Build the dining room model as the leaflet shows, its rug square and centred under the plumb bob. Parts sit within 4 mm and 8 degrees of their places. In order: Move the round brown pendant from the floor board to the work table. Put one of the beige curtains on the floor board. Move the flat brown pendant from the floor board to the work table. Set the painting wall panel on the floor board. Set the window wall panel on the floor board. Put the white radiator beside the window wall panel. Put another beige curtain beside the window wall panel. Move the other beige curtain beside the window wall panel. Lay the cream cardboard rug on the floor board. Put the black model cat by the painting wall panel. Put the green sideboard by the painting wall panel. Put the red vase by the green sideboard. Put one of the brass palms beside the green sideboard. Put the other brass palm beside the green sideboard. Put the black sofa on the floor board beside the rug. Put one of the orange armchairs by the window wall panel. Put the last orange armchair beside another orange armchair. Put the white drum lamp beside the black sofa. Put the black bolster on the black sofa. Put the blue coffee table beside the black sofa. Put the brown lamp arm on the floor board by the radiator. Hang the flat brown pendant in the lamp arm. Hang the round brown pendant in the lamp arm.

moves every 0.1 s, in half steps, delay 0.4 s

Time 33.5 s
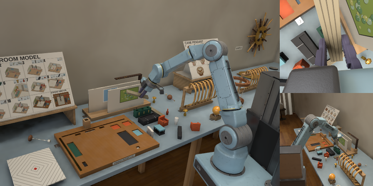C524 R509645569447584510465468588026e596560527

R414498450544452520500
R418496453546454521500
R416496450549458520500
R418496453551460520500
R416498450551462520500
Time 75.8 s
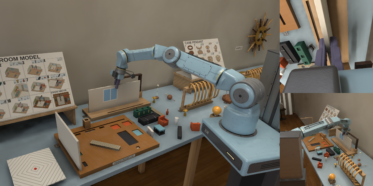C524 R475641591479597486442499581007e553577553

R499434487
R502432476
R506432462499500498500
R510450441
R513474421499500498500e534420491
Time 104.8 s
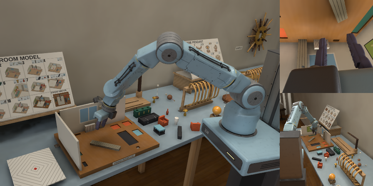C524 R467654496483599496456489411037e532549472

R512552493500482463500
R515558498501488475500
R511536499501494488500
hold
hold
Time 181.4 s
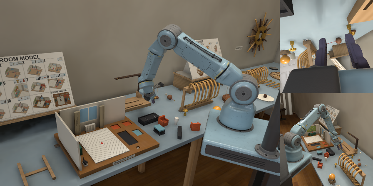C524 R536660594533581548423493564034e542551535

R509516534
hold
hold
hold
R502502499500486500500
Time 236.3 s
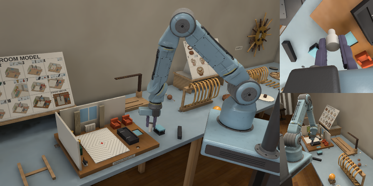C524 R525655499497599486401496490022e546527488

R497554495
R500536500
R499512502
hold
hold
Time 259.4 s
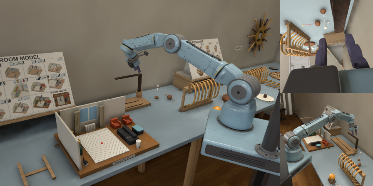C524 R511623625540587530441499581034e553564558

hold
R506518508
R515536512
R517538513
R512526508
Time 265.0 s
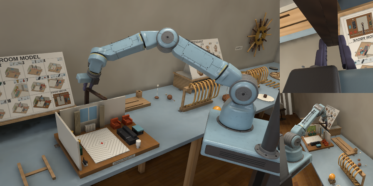C524 R445622533471592526419491443020e537550524

R495504472521500498500
R495504472519500497500
R497508481
R498514491
R501512498
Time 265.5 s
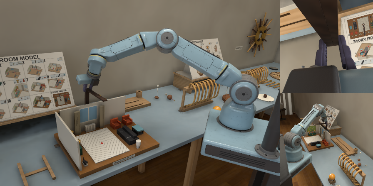C524 R444622531473590535418498442021e535551518

hold
hold
hold
R501516498
R499530498500500500500
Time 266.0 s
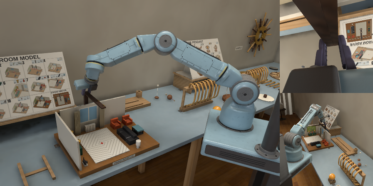C524 R444624528473588539418501442020e534552515

R498538499
R499534502
R499522502499500502500
R500508500
hold
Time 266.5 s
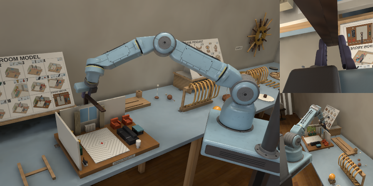C524 R444631528474588539418501442021e533554514

hold
R500502500500500500513
hold
hold
hold
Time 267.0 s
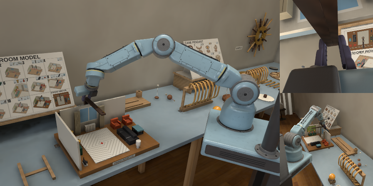C524 R444632528473588539418501442020e532555515

hold
hold
R504494501
R508490500
R510480494
R511470491500500500491
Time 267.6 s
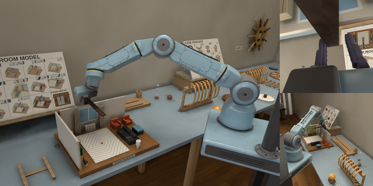C524 R444633528473588539418501442034e532556515

R512464493
R516466502
R517466513498504499500
R523468523498508501500e521472522
R540482544496512501500
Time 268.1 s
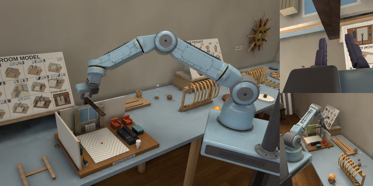C524 R447626527473588539418501442025e535549514

R560494570492516500500
R573500588489522501500
R582500595489528503500
R584500595489530501500
R585500598487534501500
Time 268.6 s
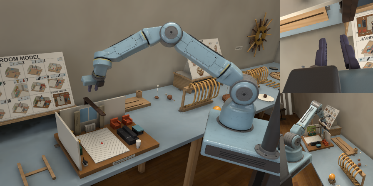C524 R456620536476589538414498449025e542541522

R585502598487536501500e553480562
R584500595487538501500
R585500598487540501500
R585502598487542501500
R585502598490544499500
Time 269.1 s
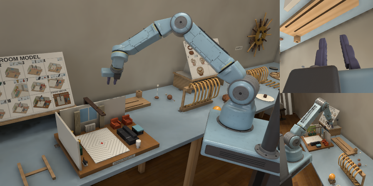C524 R479621562485593534403492477025e557532538

R585500598490544497500
R584500595492542498500
R585502598492542498500
R584502595494542498500
R583500597495542496500e538518544
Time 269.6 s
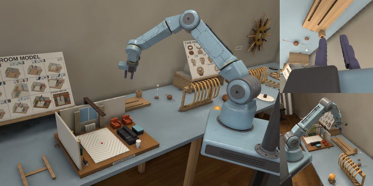C524 R504621592498596527403492522025e570530551

R585498598497540497500e536522543
R584502595497538497500e531526539
R580504593497536495500e525530536
R576510587499530496500e520536539
R562526571499524496500
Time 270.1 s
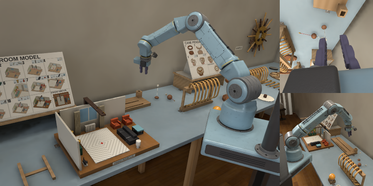C524 R525621615508597521416495554025e580534562

R548546552501522496500
R530574535501520498500
R519594522501518498500
R511592513501512498500
R507576506501508498500
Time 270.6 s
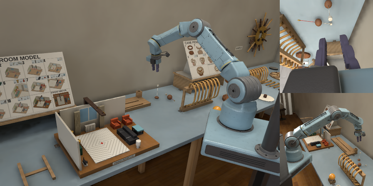C524 R544627636517597516434499575025e585544572

R504542501
hold
hold
hold
R505516505
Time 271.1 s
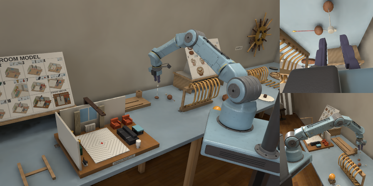C524 R547647639520597514442500582025e582557577

R508532508
R509534506
R505524504
R501510504
R498504506
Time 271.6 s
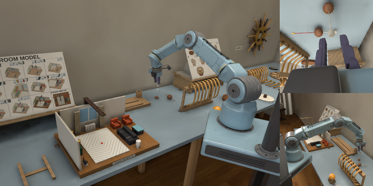C524 R548650640520597514442500582025e582560578

R497500503
hold
hold
R500500500500500500475
hold
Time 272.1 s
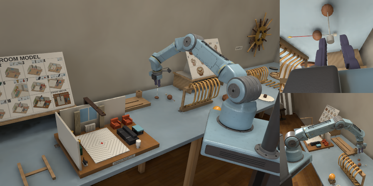C524 R548654641520597514442500582025e582562579

hold
hold
hold
hold
hold
hold
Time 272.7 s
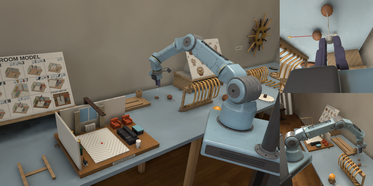C524 R548653641520597514442500582013e582562579

R499480496
R499462489
R498464468
R497480441
R494486409e502432469
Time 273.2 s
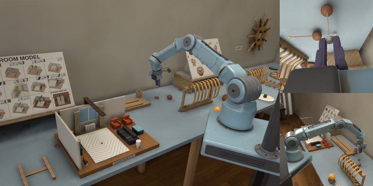C524 R548652641520597514442500582012e582561579

R492484386e499424458
R490482377e493424450
R491482375
R493482374
R491484373
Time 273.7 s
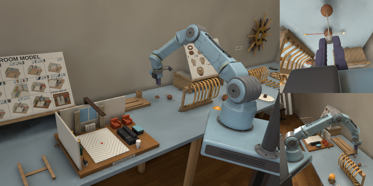C524 R547645619520597515442499582012e583544571

R491484373
R491484375
R484482377
R473482379
R459482383e474478443
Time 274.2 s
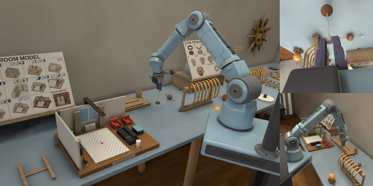C524 R544641585519597515442499582012e578527555

R448482388e471486448
R435482395e464494451
R421480402e457502451
R410482413e454514456
R403484422e450522462
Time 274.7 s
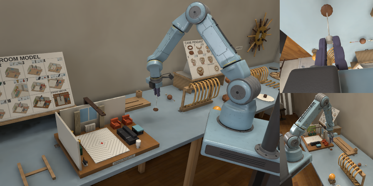C524 R534636553519597514442499582012e571519539

R398484426e446528462
R395484430e444534462
R392484431e444540462
R396484432
R396484432
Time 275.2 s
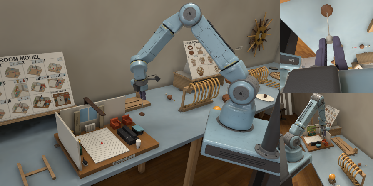C524 R512631533520597514442500582012e558523527

R396484432
R400486435
R409488440
R428502453
R447514467
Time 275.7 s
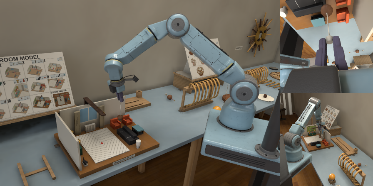C524 R483627514520597514442500582012e543536515

R473514484
hold
hold
hold
hold
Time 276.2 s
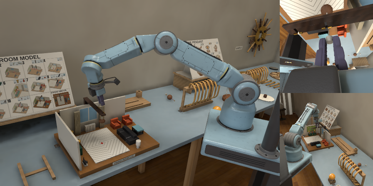C524 R465627502520597514442500582012e532551504

R493502496502498501500
R486504490
R483504485
R485502488
R486500490
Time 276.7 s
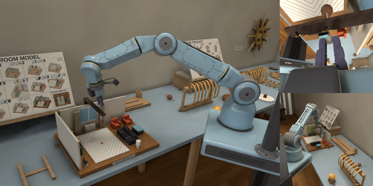C524 R464627502519597515442499581012e532552503

R488500492
R491500494
R497500497
R500504500
R499506502
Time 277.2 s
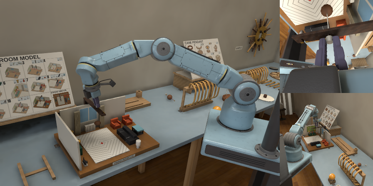C524 R461628499519597515442499581012e529557500

R499506502
hold
hold
R500500500500500500512
hold
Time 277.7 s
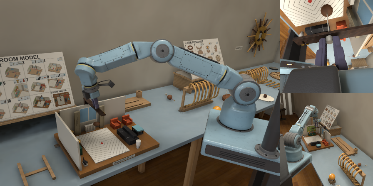C524 R460629499519597515442499581012e529558500

hold
hold
hold
hold
R501494496
R502488492
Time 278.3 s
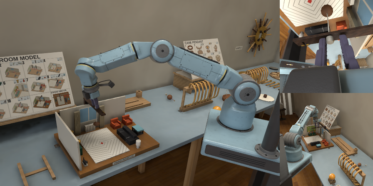C524 R460629499519597515442499581024e529558500

R498478491
R495468495500500500488
R498460501501506502500
R506458510501510502500
R521472531501518504500
R536488551502526507500
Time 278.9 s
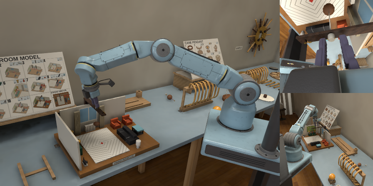C524 R460625498519597515442499581024e529556498

R554496575504536507500e543434564
R566498591506548510500
R573500603505558512500
R572500601505564512500
R572500601505570514500
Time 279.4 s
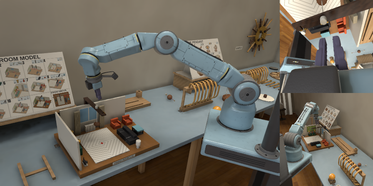C524 R466618506517598514456495590012e536543507

R571500603505574514500
R573498603505578512500
R570500600503580511500
R569500596503582511500
R569500596501584511500
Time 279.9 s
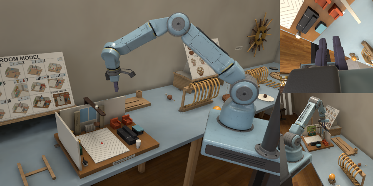C524 R485618533512599510514488598012e552528522

R566500593499582510500
R563500590500582508500e538490537
R563500590500582508500
R561500587498582508500
R562498585496582507500
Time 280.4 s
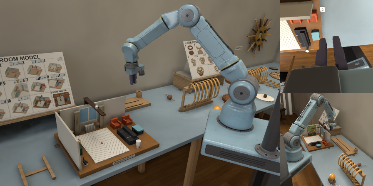C524 R505618559507600505579492560012e563521531

R561500587495582505500
R561500587495582505500
R561500587493582504500
R562500585491582504500
R560502585491582502500
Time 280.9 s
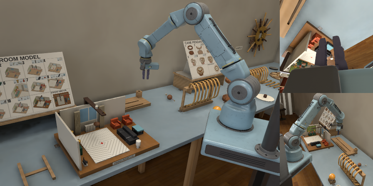C524 R523618586500600499598500480012e572520541

R561502587491582502500
R561500587489580501500
R564500590488582499500
R564500590486582498500e522542556
R566500593486580498500e527550561
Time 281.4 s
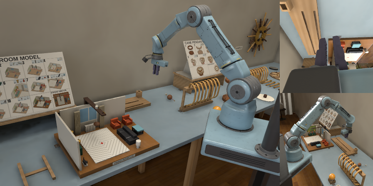C524 R538618607495600494561498421012e576525551

R569502596486580498500
R564510590486576496500
R560520583486568496500
R549536570486558496500
R540552557488554497500
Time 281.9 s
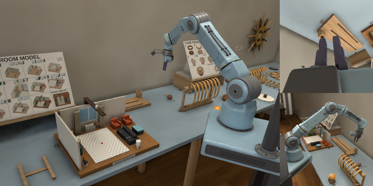C524 R558618634488598487481485403012e582538567

R528572541488550497500
R519588528489550495500
R510604515487552494500
R503614505487554494500
R500622500487552494500
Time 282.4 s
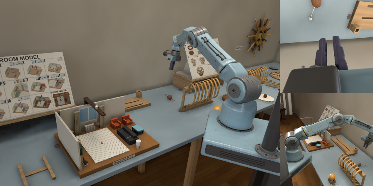C524 R570627650483597484435477427012e589560581

R498620499489546495500
R497604495493532496500
R495578495496516499500
R495542496498506499500
hold
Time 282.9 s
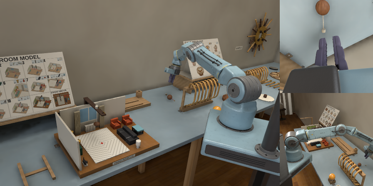C524 R572657653480596480408474469012e590583587

hold
hold
R495516496
R492532492498498499500
R492534492
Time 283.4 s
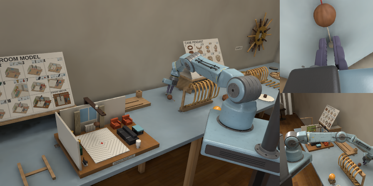C524 R571671652479596480405475481012e590591588

R495524495
R494510498
R494502498
R496500499
hold
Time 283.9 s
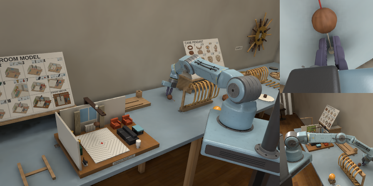C524 R570677651479596479405475480012e590596587

R500500500500500500488
hold
hold
hold
hold
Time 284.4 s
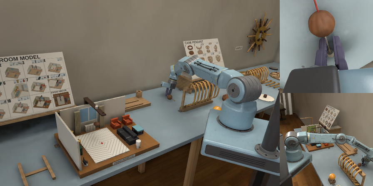C524 R569677651479596479405475480010e589596587

hold
hold
hold
R500474500
R500444500499498502500
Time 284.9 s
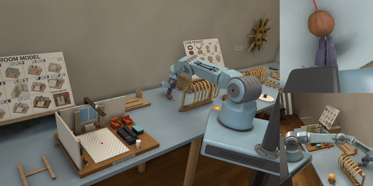C524 R569677651479596479405475480001e589596587

R498412499498490508500
R497396497496484514500
R492384492497480518500
R489390480497478520500
R480406468499476520500
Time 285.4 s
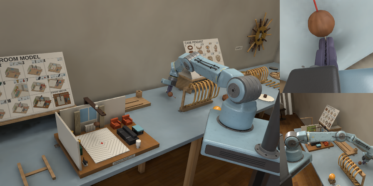C524 R569663651477594477407471476001e588587587

R471424453499476520500
R460446433498476522500
R452462418499474525500
R443476404500472529500e495424465
R436486391501468535500
